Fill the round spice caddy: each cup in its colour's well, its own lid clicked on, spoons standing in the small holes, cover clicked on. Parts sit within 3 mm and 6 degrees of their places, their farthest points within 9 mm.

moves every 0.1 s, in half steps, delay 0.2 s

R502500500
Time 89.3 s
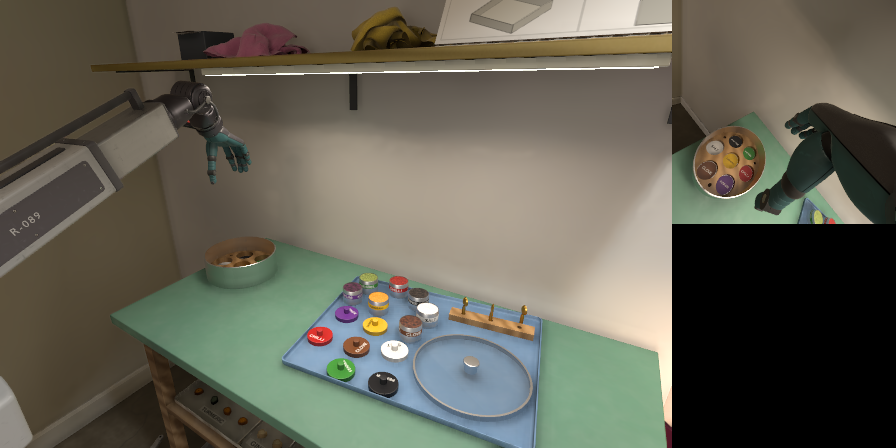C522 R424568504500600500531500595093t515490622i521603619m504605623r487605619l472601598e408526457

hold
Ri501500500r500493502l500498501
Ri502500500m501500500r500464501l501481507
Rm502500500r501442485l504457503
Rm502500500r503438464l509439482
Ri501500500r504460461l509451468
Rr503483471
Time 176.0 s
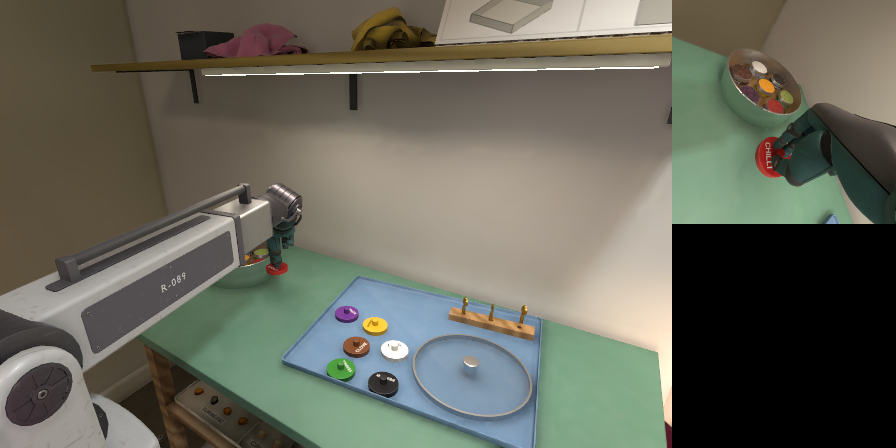C522 R455623485500600499472501596005t516537622i524558622m507557623r492529564l483531557e456572438

R448510586
R468520555502504500500
R487518526
R496508509t500509497i499495499m499495498l501500500
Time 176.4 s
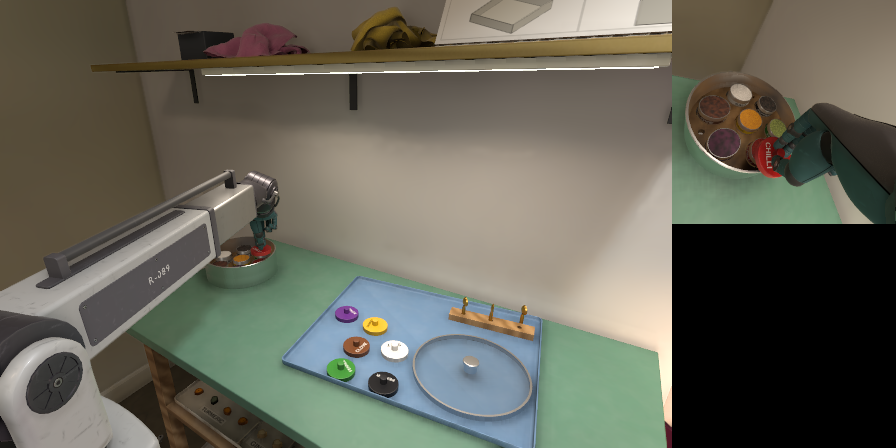C522 R441622508501600499478501598005t516537622i524558622m507557623r492529564l483531557e444571458

hold
hold
hold
hold
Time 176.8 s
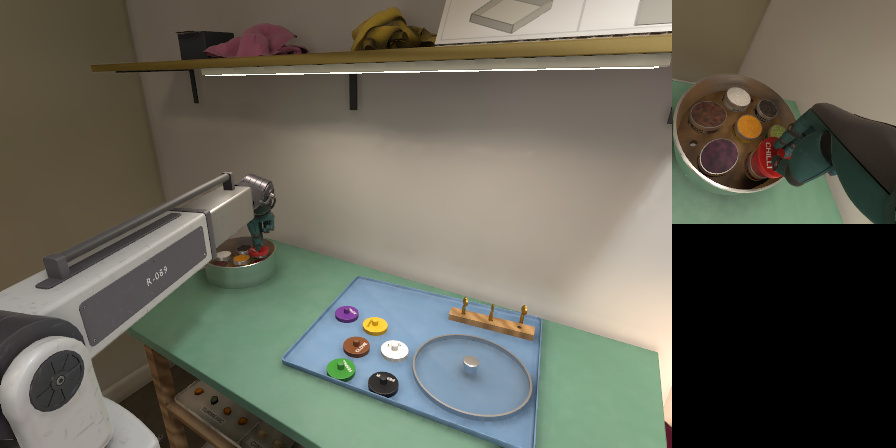C522 R439624511500600500479500598006t516537622i524558622m506557623r492529564l483531556e442573461

hold
R502498498t500508497i499496499m500496498
hold
hold
Rt500509497
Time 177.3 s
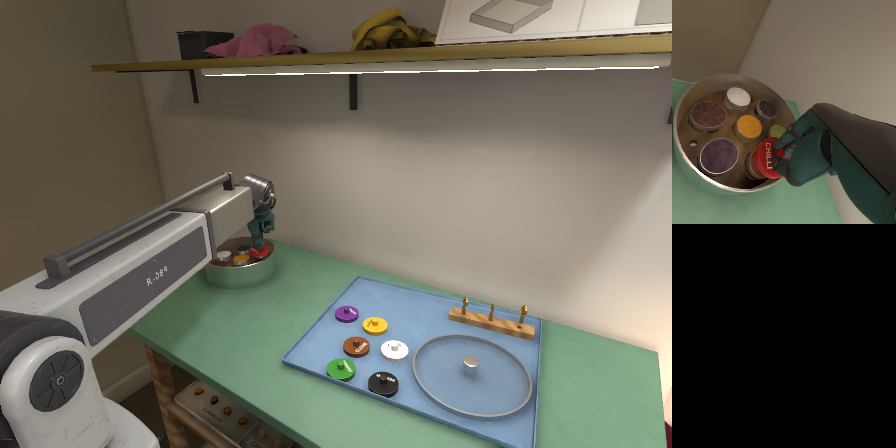C522 R439624511500600500479500598006t515536622i523558622m506556623r492529564l483531556e442573461

hold
R504512503t500510497
R503534505
R503544505
R502538502
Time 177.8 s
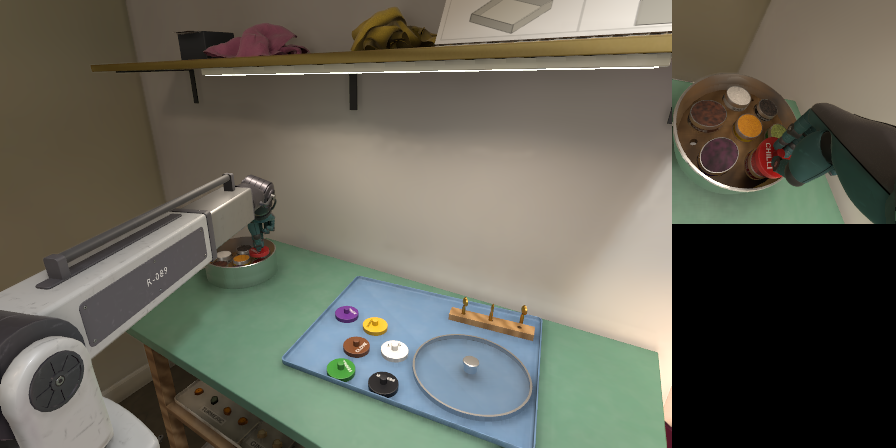C522 R439625511500600500479500598006t515536622i523558622m506557623r492529564l483531556e442573461

R502526502
R502520500t500508497m500496499
R502520500m500497499
R502518500t500507497i500497499l501500501
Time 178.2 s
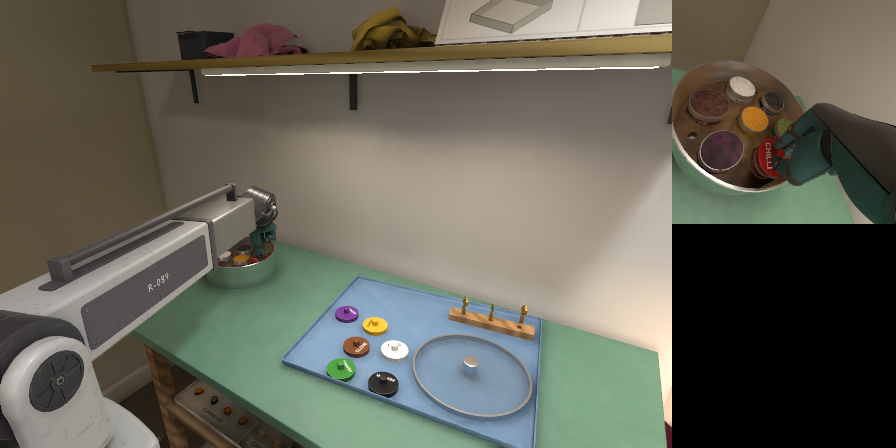C522 R439632512500600500479500598006t515536622i523558622m506557623r492529564l483531556e442580462

R502520500
R502524500t500510497i499496499m500495498
R502526502t501513496i499495499m500493497l500500501
R502526502t502514495i498494498m500492497
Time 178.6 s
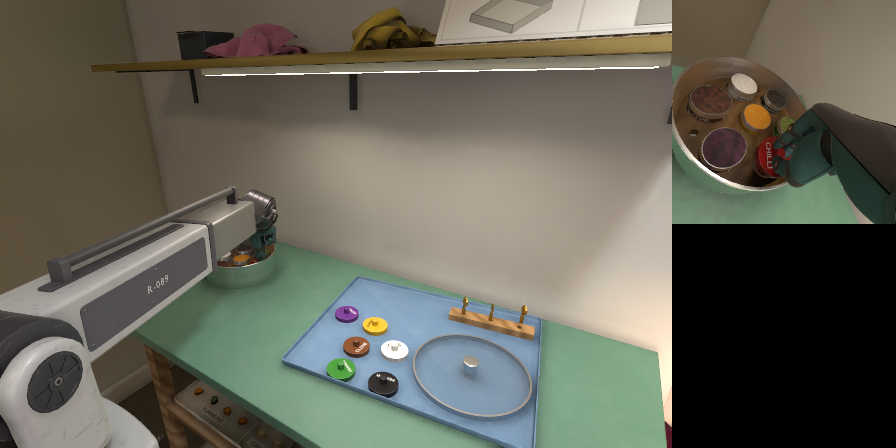C522 R439634512500600501479499598006t515536621i524558622m506557623r492529564l483531556e442582462

hold
hold
hold
R502518500t501507498i500497500m500496499r500500499
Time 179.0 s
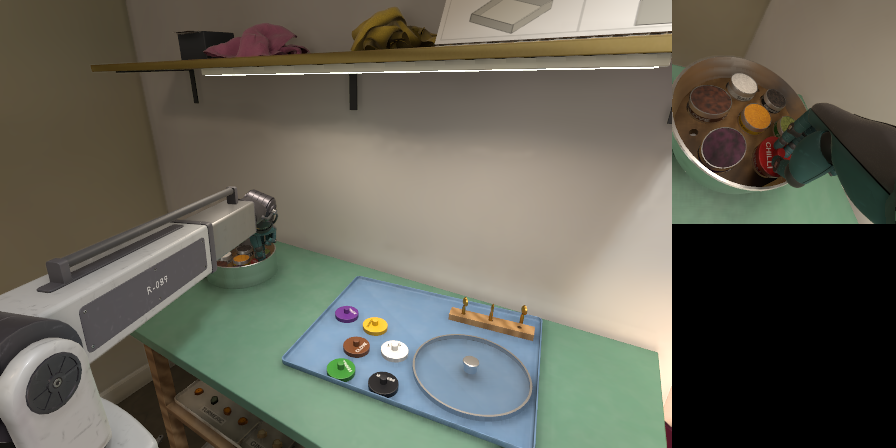C522 R439634512501600500479500598006t515536621i523558622m506556623r492529564l483531557e442582462

R502510500t500501500i501500500m500501500r501500500l500500499
R502506500t500499500i500501500r499500500l500500499
R502502500r499500500l500500501
R500500500t500498500i499501500m500502500l500500501
R502494500i500501500m500502500
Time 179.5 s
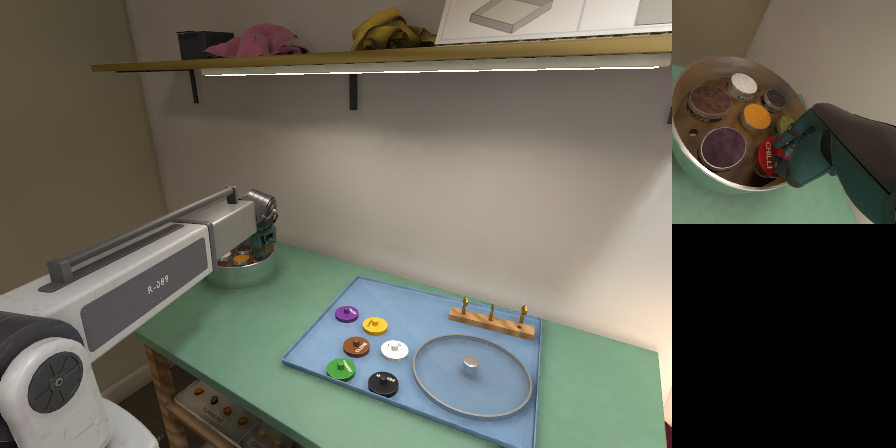C522 R439634512501600500479500598007t516536621i524559622m506557622r493529564l483531556e442582462

R505472497t500494500i500506499m500506500r500500501
R516450489t499492500i500510500m500511500r500500505l500500506
R545444461m500509500r500501509l500500509
R579454435t500496501i500505501
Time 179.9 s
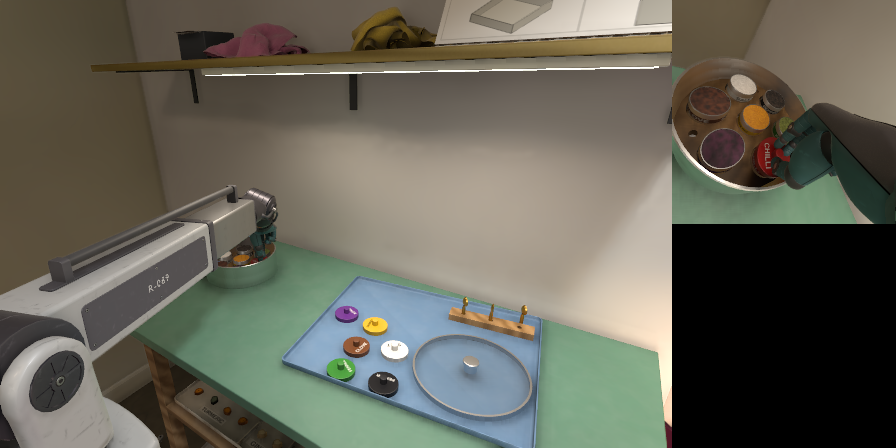C522 R439632512500600500479500598012t516534621i524561622m506560622r492529565l482531556e443580461

R598478416r500502506l500501507
R605498409i500499500r500502504l500502504
R608512407r500501503l500502504
R608520407r500501503
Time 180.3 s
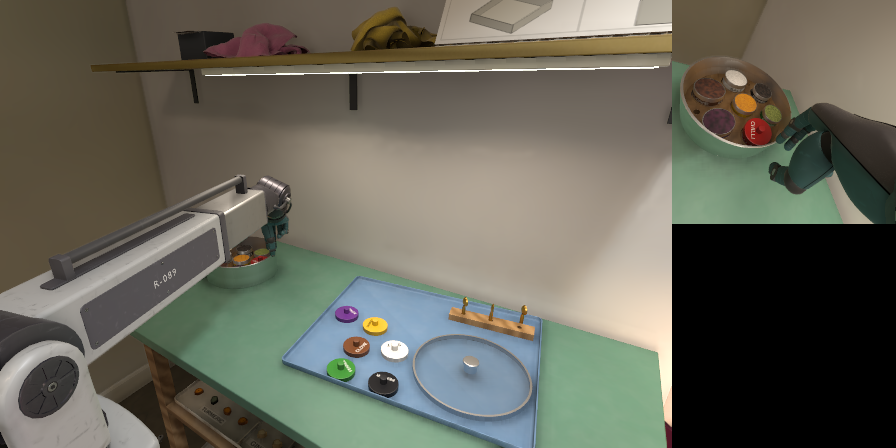C522 R453623500500600501479499598028t515527622i524570623m506569622r492530574l482531565e454572450

R605522411498500500500
R605522411l500500501
R607522409l500500502
R607524409
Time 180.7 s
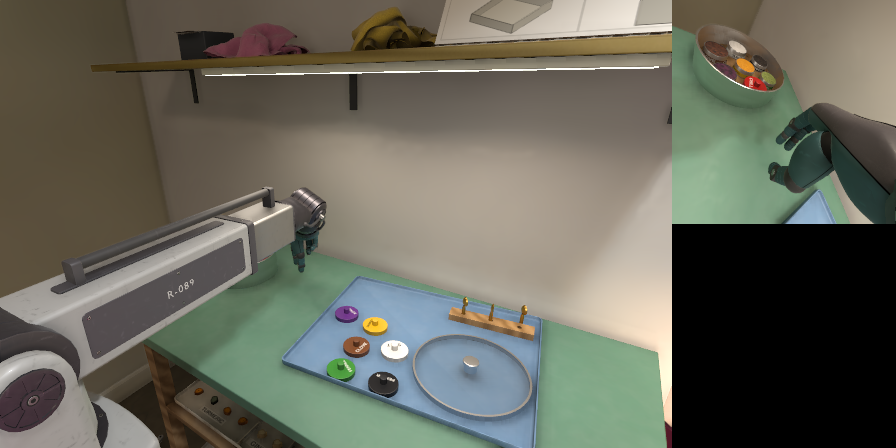C522 R474626481500600501479499598027t515526622i523569623m506569622r492531578l482533569e471575433

R605522411
R605522411
R603524413
R598524418
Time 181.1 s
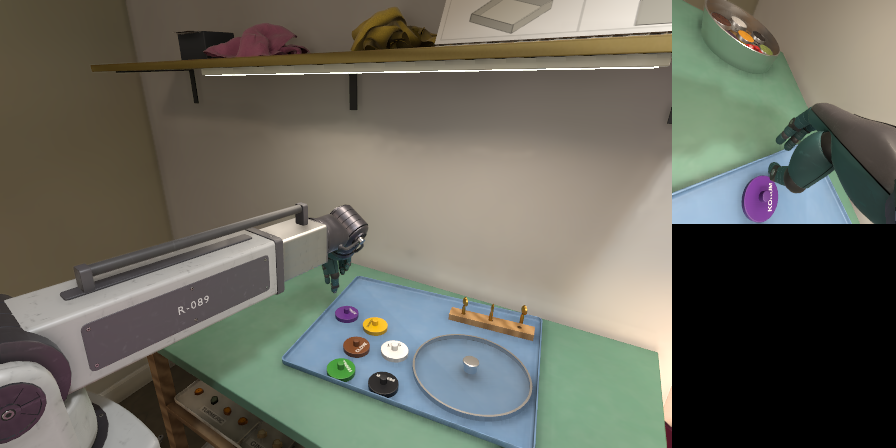C522 R496630462500600501479499598027t515527622i523569623m506569622r492532578l482533571e489578417

R577522434
R552520456
R526514480
hold
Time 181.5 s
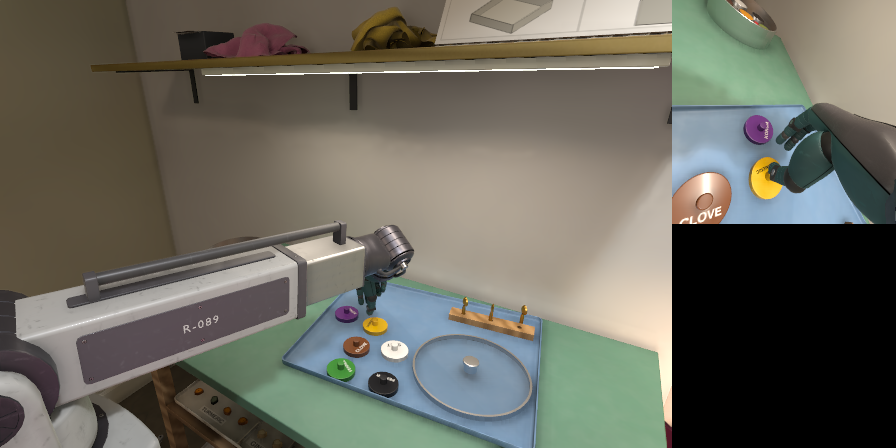C522 R515635445500600501479499598027t515527622i523569623m506569622r492532579l482533571e505582403

R500500502498500500500
hold
R500502502t500502500i500501500m500499500
R499516504t500505500i500498500m500496500
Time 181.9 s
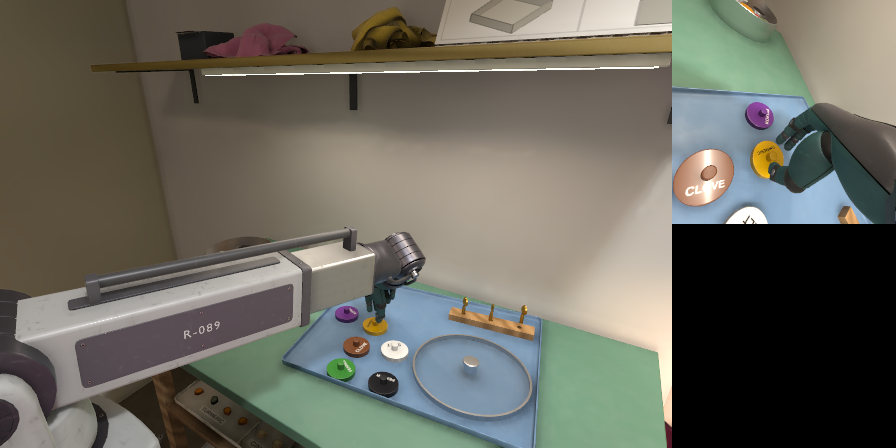C522 R519636442500600500479500598027t515527622i523569623m506569622r492532579l482533571e508583401

R501528506
R501530504t500505500m500496500
R500522502t500504500i500498500m500496500
R500512500t500504500i500498500m500496500
